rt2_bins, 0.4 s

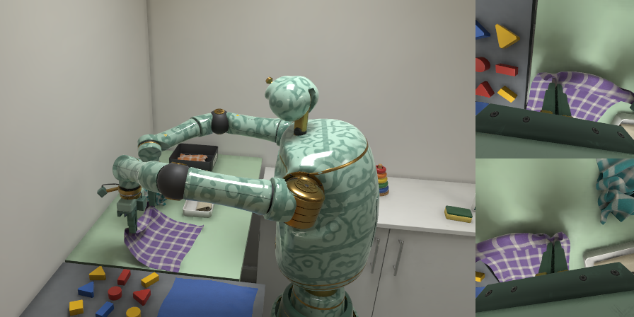R 609 -81 94, 0 0 -100, 1 -100 0, 2. L 610 101 98, 0 0 -100, 1 -100 0, 2. Base. Camera 128 1188 857, 13 -91 -40, -99 -15 3

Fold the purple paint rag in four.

0 112 132 126 128 127 124 255 114 130 125 128 128 124 255 128 128 128
